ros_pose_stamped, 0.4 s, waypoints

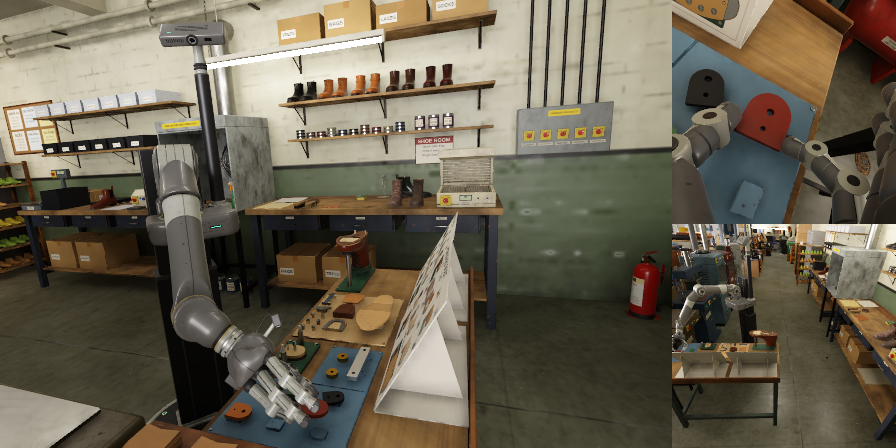R 855 93 879, 56 58 -59, 83 -46 33, 127, tips 0 -53 176, 30 97 175, 0 97 175, -30 8 170. Base. Camera 1471 -145 1367, -86 46 -21, 49 87 -7
pose: {position: {x: 0.8548, y: 0.0926, z: 0.8789}, orientation: {x: -0.729, y: -0.513, z: -0.444, w: 0.087}}
gripper: {position: 0.1269}
thumb: {thumb_x: 0.0000, thumb_y: -0.0535, thumb_z: 0.1765}
index: {index_x: 0.0303, index_y: 0.0967, index_z: 0.1754}
middle: {middle_x: 0.0000, middle_y: 0.0967, middle_z: 0.1754}
ring: {ring_x: -0.0303, ring_y: 0.0083, ring_z: 0.1704}
base: {forward: 0.0000, left: 0.0000, turn_left: 0.000}

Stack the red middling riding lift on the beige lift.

pose: {position: {x: 0.7959, y: 0.1077, z: 0.8995}, orientation: {x: -0.729, y: -0.514, z: -0.443, w: 0.089}}
gripper: {position: 0.1119}
thumb: {thumb_x: 0.0000, thumb_y: -0.0502, thumb_z: 0.1763}
index: {index_x: 0.0303, index_y: 0.0966, index_z: 0.1753}
middle: {middle_x: 0.0000, middle_y: 0.0966, middle_z: 0.1753}
ring: {ring_x: -0.0303, ring_y: 0.0045, ring_z: 0.1685}
